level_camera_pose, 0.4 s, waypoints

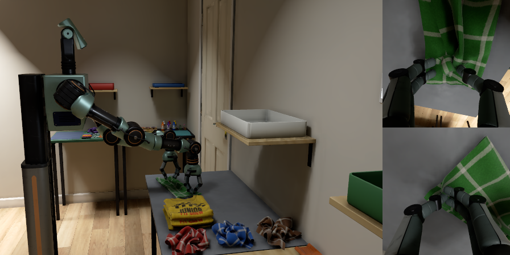R 14 633 1657, 2 100 5, -96 0 27, 0, tips 0 -6 145, 12 3 146, -12 5 147. L -116 625 1866, 2 99 -10, -90 -2 -44, 36, tips 0 27 145, 12 -26 146, -12 -26 146. Base. Camera 1413, 0 18 98, 100 -1 0
R503658664502600505404500527000t500500500i500500500m500500500 L471656716502599490410498456036t500500500i500500500m500500500 B500500500

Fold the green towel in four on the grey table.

Rt500524485i500482490m500479488 L471657716503599490410498456028t500496500i500504500m500504500
